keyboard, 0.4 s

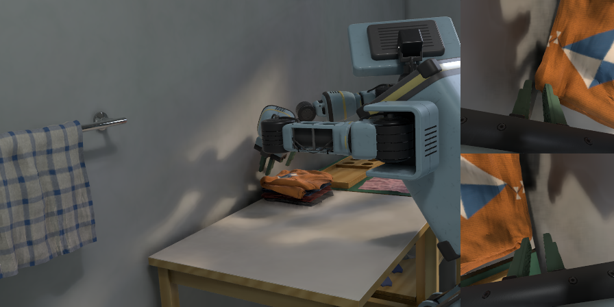R 182 412 1992, -41 90 13, -76 -42 49, 20. L 96 413 1858, -27 90 36, 76 42 -49, 18. Base. Camera 1280, -1 18 98, 100 7 0

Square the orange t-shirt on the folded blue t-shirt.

R> d13 r23 w5 k2 l1 L> a2 r24 s12 k1 e1 l3
